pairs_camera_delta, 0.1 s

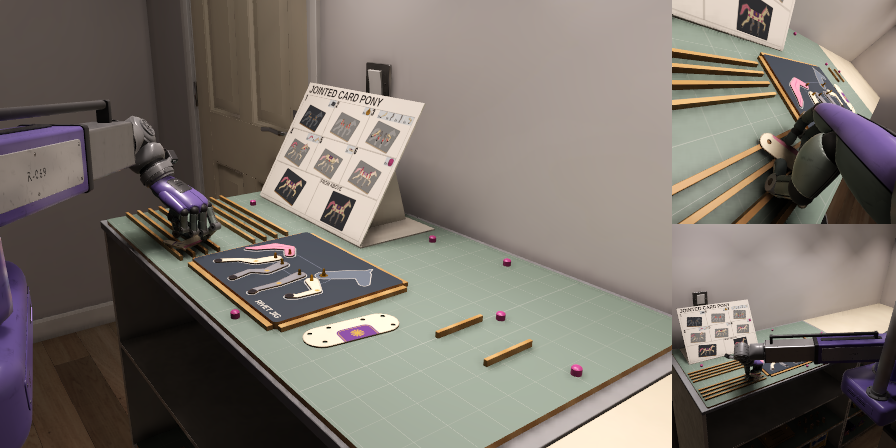R -272 36 1228, 3 95 31, 91 11 -40, 7, tips 18 28 104, 18 66 105, 6 34 78, -8 29 71, -17 30 63. Base. Camera 452, 0 -94 -33

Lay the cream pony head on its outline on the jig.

position x=+3 y=-17 z=-7 rotation rx=-0.1 ry=-0.9 rz=-0.3 grip=-4 thumb thumb_x=+0 thumb_y=+2 thumb_z=-1 index index_x=+1 index_y=-4 index_z=-1 middle middle_x=+0 middle_y=+0 middle_z=+0 ring ring_x=+0 ring_y=+0 ring_z=-1 little little_x=+0 little_y=+0 little_z=+1
